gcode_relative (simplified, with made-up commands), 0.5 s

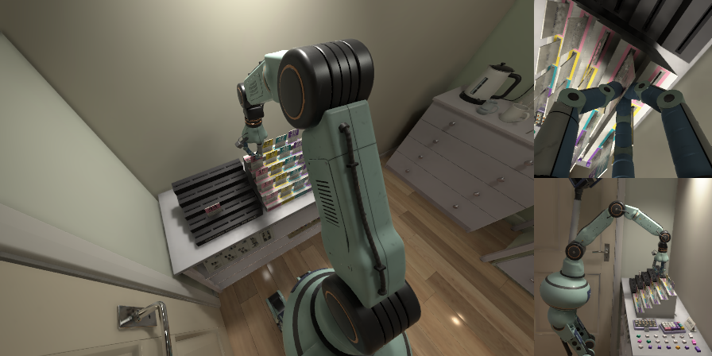R 528 -45 998, -5 1 -100, 100 -3 -5, 0, tips 0 -9 146, 6 4 145, -6 5 145. Base. Head -29 52. Camera 38 174 1525, 54 -30 -79, -48 -88 0

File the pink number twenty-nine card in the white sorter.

G91 G1 X0.0 Y0.0 Z-13.0
M100 (thumb) 0.0 -3.7 1.9
M100 (index) 4.4 2.6 3.3
M100 (middle) -3.5 1.9 2.7
